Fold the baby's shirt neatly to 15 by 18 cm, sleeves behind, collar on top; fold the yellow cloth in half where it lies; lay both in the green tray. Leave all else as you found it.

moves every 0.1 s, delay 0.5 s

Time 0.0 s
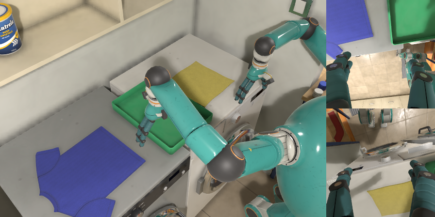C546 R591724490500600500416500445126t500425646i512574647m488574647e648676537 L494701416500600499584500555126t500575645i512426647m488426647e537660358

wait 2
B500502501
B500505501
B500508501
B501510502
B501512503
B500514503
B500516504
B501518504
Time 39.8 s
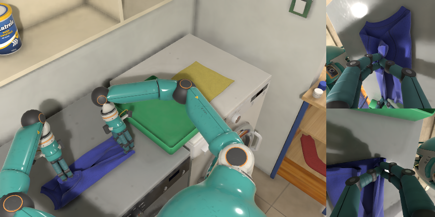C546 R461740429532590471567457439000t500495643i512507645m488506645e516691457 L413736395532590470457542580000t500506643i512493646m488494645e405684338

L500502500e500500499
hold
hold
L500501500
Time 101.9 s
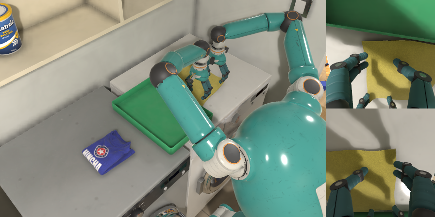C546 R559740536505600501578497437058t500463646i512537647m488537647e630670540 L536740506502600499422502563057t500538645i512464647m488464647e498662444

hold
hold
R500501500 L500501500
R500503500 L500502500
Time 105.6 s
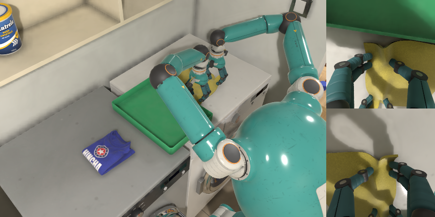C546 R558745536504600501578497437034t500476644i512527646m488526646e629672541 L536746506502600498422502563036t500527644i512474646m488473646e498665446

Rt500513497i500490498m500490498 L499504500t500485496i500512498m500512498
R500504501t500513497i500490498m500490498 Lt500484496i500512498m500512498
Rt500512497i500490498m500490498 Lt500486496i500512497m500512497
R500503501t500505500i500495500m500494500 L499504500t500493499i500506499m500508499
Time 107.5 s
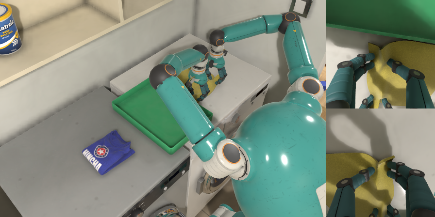C546 R558745536504600501578497437028t500478644i512523646m488522646e628672541 L535746507502600499422502563027t500523645i512479646m488478646e497666446

Lt500482493i500514496m500515496
R500503501t500511496i500489497m500490498 L499503500t500486495i500511497m500512497
R500503501t500505499i500495499m500494499 L499503500t500495499i500505500m500506499
R500503501t500501501i500498501m500498501 L499503500t500500502i500501502m500502501
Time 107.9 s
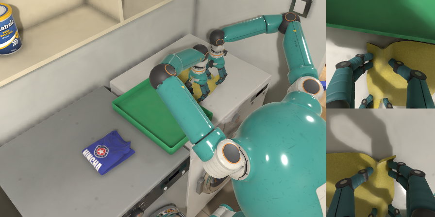C546 R558745536504600501578497437033t500475645i512525646m488525646e628672541 L535746507502600498422502563033t500526645i512476646m488476646e498666446

R500504501t500499502i500501502m500501502 L499504500t500502503i500499502m500500502
Rt500497502i500502502 Lt500503503i500498502m500499502
Rt500497502m500502502 Lt500503502m500498502
Rt500497502i500502501 Lt500503502
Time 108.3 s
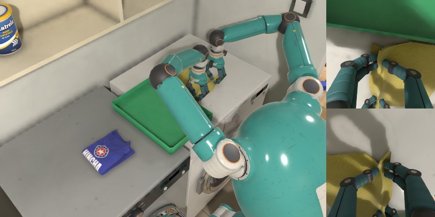C546 R558745536504600501578497437008t500488641i512514644m488514643e628672541 L535746507502600498422503563004t500510640i512489643m488488643e498666446

Rt500497502 Lt500503502
Rt500497502 Lt500504502i500497502
hold
Ri500503502 Lm500498502
Rt500496502
Rt500497501i500502501
Rt500502500i500498500m500498501 L499505500t500498500i500501500m500501500
R500504501t500508497i500494498m500494499 L499504500t500492497i500506498m500506498
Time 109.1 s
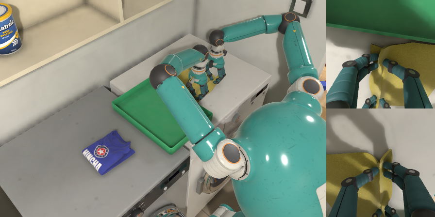C546 R558745536504600501578497437009t500488644i512513645m488513645e628672541 L535746507502600499422502563007t500513644i512488645m488488645e498666446

R500503501t500513494i500490496m500489496 Lt500487494i500510496m500510496
R500503501500500500500t500513494i500490496 L499503500t500487494
Lt500488495i500509497m500509497
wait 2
R501503501 Li500510497m500509497
L499504499
hold
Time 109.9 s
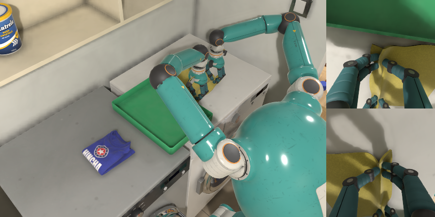C546 R557745536504600501578497437003t500490643i512510644m488510644e628672541 L535746507502600498422503563003t500510643i512490645m488491644e498666446

Lt500487494i500510496
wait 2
R501501501 L499502500
R500499501 L499500500
R500496501 L499497500m500509496
R500494501499500499500i500492497 L499495500
R499493502m500492497 L498493500
R498492502 L498493501499500499500
R498491502 L498492502
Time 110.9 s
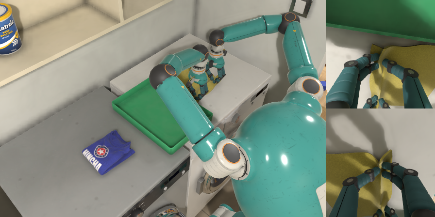C546 R558745536504600501578497437002t500491643i512510644m488510644e628672541 L535746507502600498422503563002t500510643i512490645m488491645e498666446

R498492502499500499500 L498492502499500499500
R497492502 L497491503
R496491503499500499500 L496491503499500499500
R496491504i500491497 L496491503
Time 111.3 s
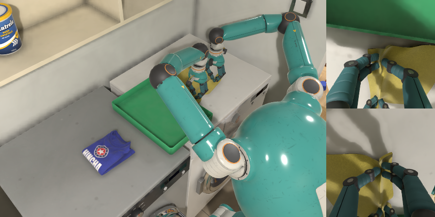C546 R557743537505600500578496437002t500491643i512510644m488510644e628672541 L535744507502600498422503563002t500510643i512490645m488491645e498665445

R495492504499500499500 L495492504499499499500
R496493504 L496493503
R496494503t500511495 L496494503499500500500
R498497502
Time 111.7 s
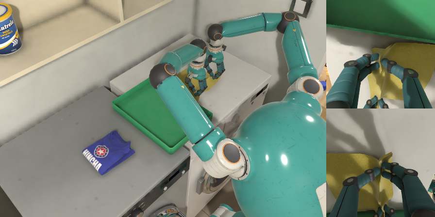C546 R557739538506600499578495437002t500491643i512510644m488509644e627671540 L534741508503600497422505563002t500510643i512490645m488491645e498664445

Rm500492497
L500500500
Rm500491497
R500500500
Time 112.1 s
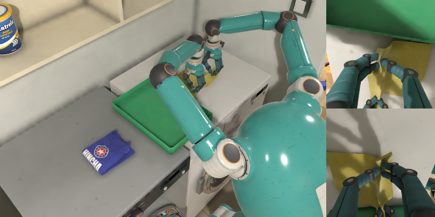C546 R555735539507600497578493437002t500491643i512509645m488509644e625670540 L532737509505600495422506562002t500510643i512490645m488491645e498664445

Rt500512495
R498497502 L498498501500500499500
R496495504499500499500 L496495503
R495494504t500512494i500490496m500491496 L495494505500500499500
R494494505m500490496 L495494506500500499500
R494494506499500499500e492496497 L494494506500500499500
R493494507 L493494506500500499500
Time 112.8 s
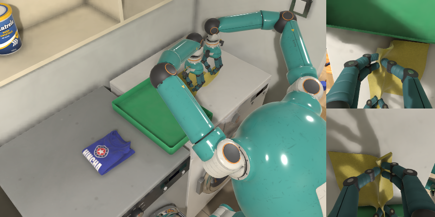C546 R554734540507600498578493437001t500491643i512509645m488509645e624670540 L531735510504600495422507562002t500510643i512490645m488491645e498664445

R492495508 L491495507500500499500
R491497508499500499500 L491497508500500499500
R491500509 L491499509500500498500
R491501509499500499500 L491501509
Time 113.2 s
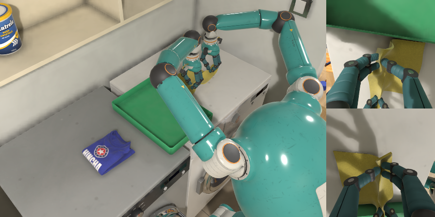C546 R552732542508600497578491437001t500491643i512510645m488509645e621670540 L529733512506600495422508562002t500510643i512490645m488491645e498665446

R490503510499500499500 L491503509501500499500
R490504510499500499500 L490504510501500498500
R490506510499500499500 L490506510
R490508509499500499500 L491508510500500499500
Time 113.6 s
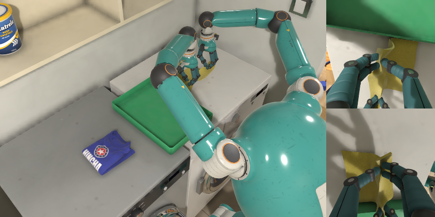C546 R548729545510599495577489438001t500491643i512510645m488509645e617669538 L526731515508600495422509562002t500510643i512490645m488491645e498666447

R491509509 L491509509500500499500
R492510509500500499500 L491509508500500499500
R492510508499500499500 L492509508500500499500
R492510507499500499500e485504496 L492510507500500499500
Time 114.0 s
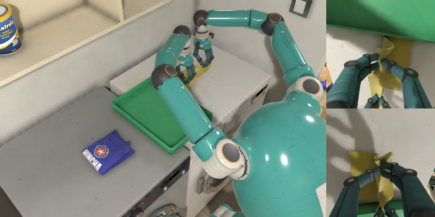C546 R544730549512599493577487438001t500491643i512510645m488509645e610672538 L521732519511599495423511562002t500510643i512490645m488491645e499669449

R493509506e487504497 L493509506501500499500
R494507505 L494508506501500499500
R496507505500500499500 L495506505500500499500
R496505504 L497505504
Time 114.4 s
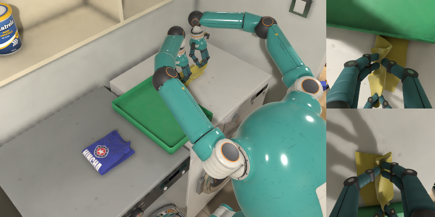C546 R540734553513599492577485438001t500491643i512510645m488509645e604675537 L517736523513599495423513562002t500510643i512490645m488491645e500674452

R498504503 L498503502
L499501501
R500500500
hold
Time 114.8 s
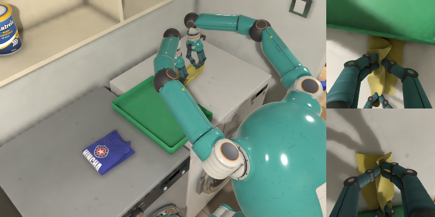C546 R537738556514599491577483438001t500491643i512510645m488509645e599678536 L514740526515599496423514562002t500510643i512490645m488491645e500678454

hold
R501498499 L501499498
R503496497 L503497497
R504495496499500500500 L504495496
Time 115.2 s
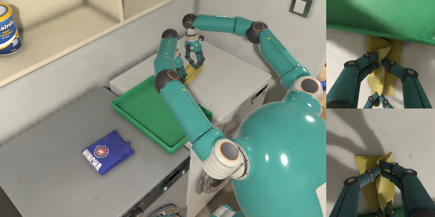C546 R536740557515598491577482438001t500491643i512510645m488509645e597680535 L513741527515599495423515562002t500510643i512490645m488491645e501680455

R505496495 L505496494
R506497494 L505497494
R507498494 L506498493
R507500494 L507500493
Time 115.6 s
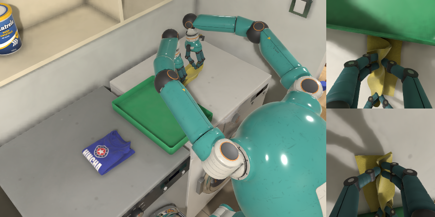C546 R536739557515598491577483438001t500491643i512510645m488509645e597679535 L514741527515599495423514562002t500510643i512490645m488491645e501679455

R506501494 L506501493
R506502494 L506503494
R506503495 L505504495
R505503496 L504504495
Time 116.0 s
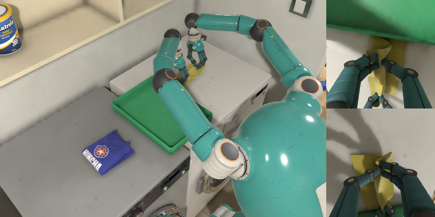C546 R538738555515598490577482438001t500491643i512510645m488509645e600678536 L516739525515599496423514562002t500510643i512490645m488491645e499677453

R503502497 L503503496
hold
hold
R500501500
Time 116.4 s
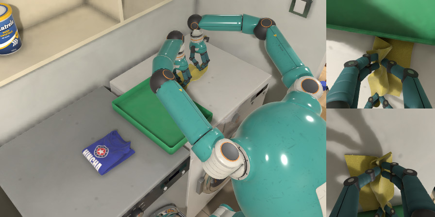C546 R542738552515598490577482438001t500491643i512510645m488509645e604677538 L519740522515599496423514562002t500510643i512490645m488491645e497675451

hold
hold
hold
R502498499 L501498499
R503496498501500501500e506492499 L502496498500500501500
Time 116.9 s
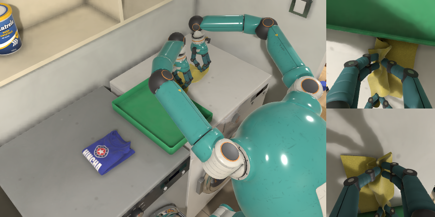C546 R543739551515598490577482438001t500491643i512510645m488509645e606677538 L520741520515599496423514562002t500510643i512490645m488491645e496675450

R504494497502500502500e510492500 L504495496
R505493496502500502500e511494501 L505494495501500502500
R506493495502500502500e513494501 L505493495501500502500
R506493494502500502500e513492500 L505493494501500502500
R507494493502500502500 L506495493501500502500
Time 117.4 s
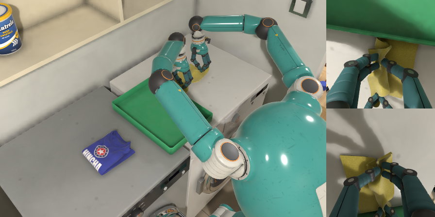C546 R543739550515598490577482439001t500491643i512510645m488509645e606677539 L520740520515599495423515562002t500510643i512490645m488491645e496675450

R508495493502501502500t500513494 L507495493501500502500e502488496
R508496493502500502500 L508496493501500503500
R508496493502500502500 L508496493501500503500
R507497493502500502500 L507498493
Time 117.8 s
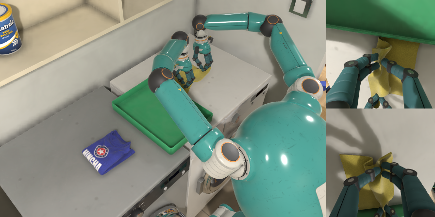C546 R545736549512599493577486438001t500491643i512510645m488509645e611673539 L522738519513599496423512563002t500510643i512490645m488491645e496672448

R506498493502500502500i500489496 L506498494501500501500
R506499494502500502500 L505499495501500502500
R505499496 L504499497
Rm500490496 L503500498
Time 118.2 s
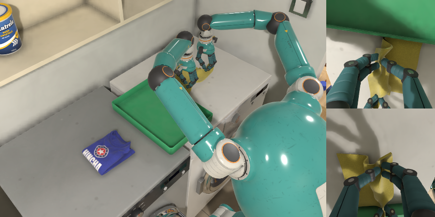C546 R548734546509600496578491438001t500491644i512510645m488509645e617670539 L525735515508600498423508563002t500510643i512490645m488491645e496667446

L501500499
R500501500
hold
hold
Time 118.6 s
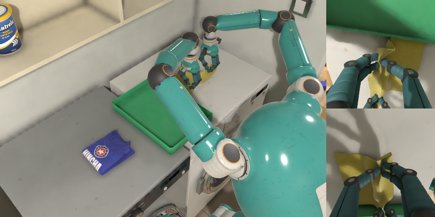C546 R551733543506600499578495437001t500491644i512509645m488509645e622669539 L528735513506600500422505563002t500510643i512490645m488491645e496664444

hold
hold
R501501499 L502502498
R503503498 L504503497
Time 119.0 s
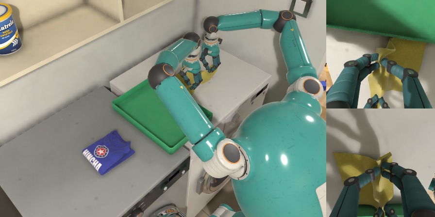C546 R551733542505600500578496437001t500491644i512509646m488509645e623669539 L529735512505600500422504563002t500510643i512490645m488491645e497664444

R504505497 L505504495500499501500
R505506496 L506504494
R505506496 L506505494501500500500
R504505496501500500500 L506505495
R504504497 L505504495
R503503498 L505503496
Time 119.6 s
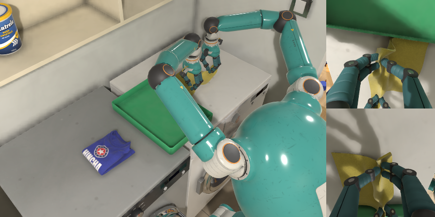C546 R552734542505600500578496437001t500491644i512509646m488509645e624669540 L529735512505600499422505563002t500510643i512490645m488491645e496664444

R502502499
hold
hold
hold
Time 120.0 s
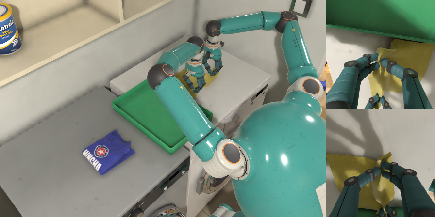C546 R554736540505600500578496437001t500491644i512509646m488509645e625670540 L532737509505600500422504563002t500510643i512490645m488491645e496663443

R498500501 L498500501
R496500503499500500500 L496500502
R495500504 L495500504499500499500
R495501505499500499500 L494500505
R494501506498500498500 L494501506499500499500
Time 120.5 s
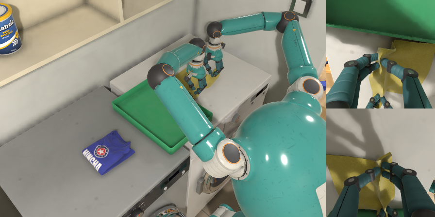C546 R555737540505600501578496437001t500491644i512509646m488509645e626670540 L533738508505600500422504562002t500510643i512490645m488491645e496663443

R493500507 L493501506499500498500
R493500508499500499500e489498498 L492501507
R492501507498500499500e488499498 L491500508500500499500
R491500508498500499500 L491500508499500498500
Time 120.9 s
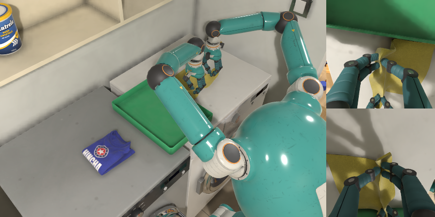C546 R554737541505600500578496437001t500491644i512509646m488509645e625671540 L532738509505600500422504563002t500510643i512490645m488491645e496664443

R491501508498500498500 L491501508
R491501508 L492501508499500499500
R492501508499500498500 L492501508499500498500
R492502508 L491502508499500498500
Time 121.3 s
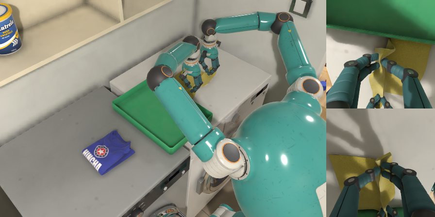C546 R551737544508600497578492437001t500491644i512509646m488509645e620671540 L529738512508600498422507562002t500510643i512490645m488491645e495666445

R491503508499500499500 L491503508499500498500
R492502508498500499500 L492502507499500498500
R493502507 L493502506
R494502505499500498500 L494503506499500499500
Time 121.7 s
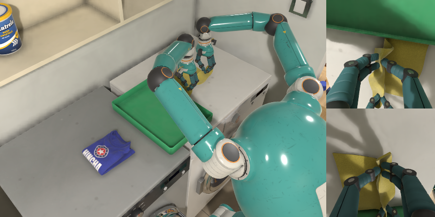C546 R547738547510599494577489438001t500491644i512509646m488509645e615673539 L525739515510599497422510562002t500510643i512490645m488491645e496669446

R494502505 L494503505499500499500
R495502504 L495502504499500499500
R496502504500500499500 L496501504500500499500
L498501502
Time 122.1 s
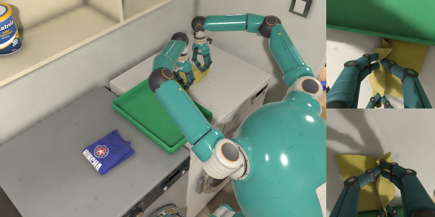C546 R543738550512599492577486438001t500491644i512509646m488509645e609675539 L521739519514599495423513562002t500510643i512490645m488491645e496673449

hold
hold
hold
R499501501 L499502501
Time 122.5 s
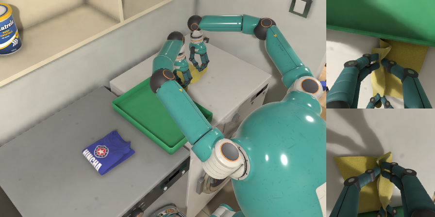C546 R541739552514599491577483438001t500491644i512509646m488509645e604677538 L519740521515599494423516562002t500510643i512490645m488491645e497675451

R497503503499500500500 L497504503
R496504504 L496505504
R495504504 L496504504
R495503504 L495503504
R494502505 L494502505
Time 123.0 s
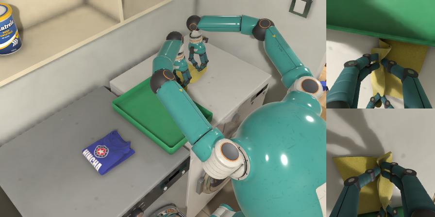C546 R540740553515598491577483438001t500491644i512509646m488509645e603677538 L519741521516599494423516562002t500510643i512490645m488491645e497676451

R494501506 L494502505
R494501505 L494502505
R495501505 L495501505
R496501504 L496500504
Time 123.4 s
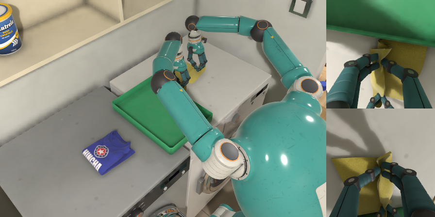C546 R539741554515598490577482438001t500491644i512509646m488509645e601679537 L517742523516599494423516562002t500510643i512490645m488491645e498678452

hold
L499500501
hold
hold
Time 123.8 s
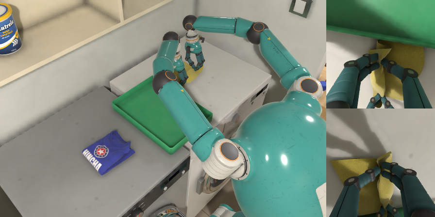C546 R536741556515598490577482438001t500491644i512509646m488509645e597681536 L515743525516599494423516562002t500510643i512490645m488491645e499680454

R502498499501500501500e506494501 L502498499
R505494497e510491502 L504495497500500501500
R507492496501501501500e511491503 L506492496501500501500
R507491495502501502500e515489503 L506492495501501502500
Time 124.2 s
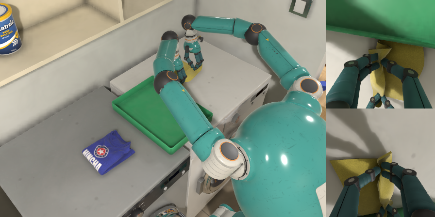C546 R535742557515598490577482438001t500491644i512509646m488509645e595681535 L513743526516599494423516562002t500510643i512490645m488491645e500680455

R508490494502501502500 L507490495501501502500
R510489493502501502500 L508489495501501502500
R511487493502501502500 L509487494502501502500
R512486492502501502500 L510487493502501502500
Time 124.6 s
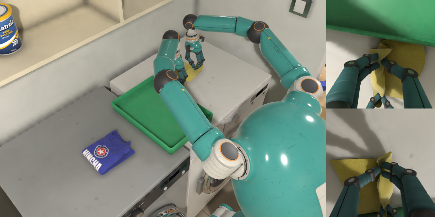C546 R536740556514599491577484438001t500491644i512509646m488509645e597679536 L515741525515599494423515562001t500510643i512490645m488491645e500679454

R512486491502501502500 L511486492501501502500
R513486491502501502500 L511485492501501502500
R514485491502501501500 L512485492501501502500
R515485491502501501500 L512485492501501501500
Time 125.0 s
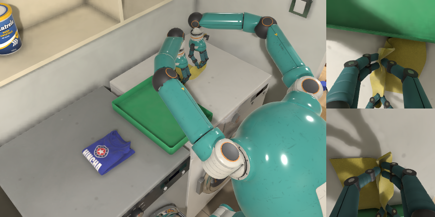C546 R540735554510599494576488436001t500491644i512509646m488509645e605675537 L518737523512599496424511564001t500510643i512490645m488491645e499675452

R515484490501501501500 L512485491501501501500
R515485489501501501500m500490496e518490498 L512484491501501502500
R515485490502501502500e519489497 L512485491501501502500
R515485490502501502500t500514493e519491497 L512485491501501501500e505485493
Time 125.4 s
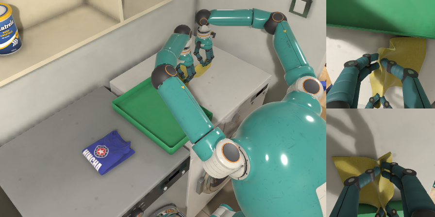C546 R546729550507600497576493435001t500491644i512509646m488509645e614670538 L523730520508600499424507565001t500510643i512490645m488491645e499669449

R514485490501501501500 L512485492500501501500e506486494
R513486491501501501500 L511485492500501502500
R512486491501501501500 L510486492
R512487491 L509487493501501501500
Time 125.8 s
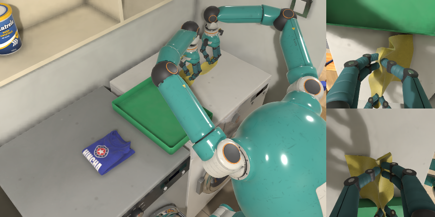C546 R551723546505600500575496434001t500491644i512509646m488509645e622666538 L527724517506600500425504566001t500510643i512490645m488491645e499663446

R510487492500501500500 L508487494
R508488493 L507488494500501500500
R508489494 L506489495
R507490495500501500500 L506490495
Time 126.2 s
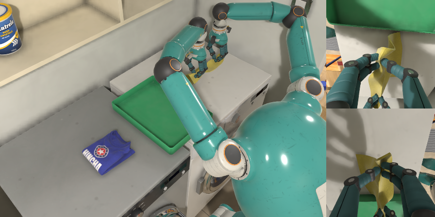C546 R558716541502600502574500432001t500491644i512509646m488509645e631663537 L533717513503600501426501568001t500510643i512490645m488492645e502657443

R506492496 L505492496
R505494496 L504494497
R503496498 L502497498500501500500
hold
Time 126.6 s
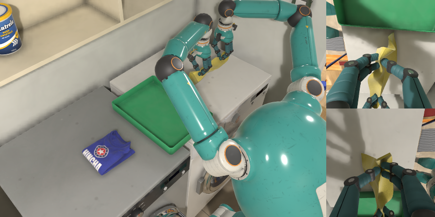C546 R562710538502600503573500432001t500491644i512509646m488509645e635661536 L537711510503600502427500569001t500510643i512490645m488492645e503653441

hold
hold
hold
hold
